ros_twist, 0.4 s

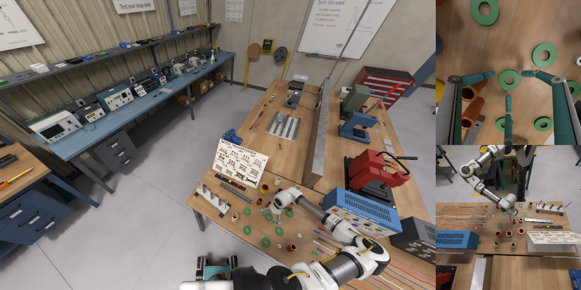R 393 -385 26, 0 0 -100, -77 64 0, 70, tips 0 -41 200, 36 21 200, -36 21 200. Base. Camera 55 -13 1137, 68 -1 -73, -2 -100 -1

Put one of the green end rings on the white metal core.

twist: {linear: {x: 0.000, y: -0.001, z: -0.023}, angular: {x: 0.00, y: 0.00, z: 0.00}}
gripper: {position: 0.070}
thumb: {thumb_x: 0.000, thumb_y: 0.000, thumb_z: 0.000}
index: {index_x: 0.000, index_y: 0.000, index_z: 0.000}
middle: {middle_x: 0.000, middle_y: 0.000, middle_z: 0.000}
cmd_vel: {linear: {x: 0.000, y: 0.000}, angular: {z: 0.000}}
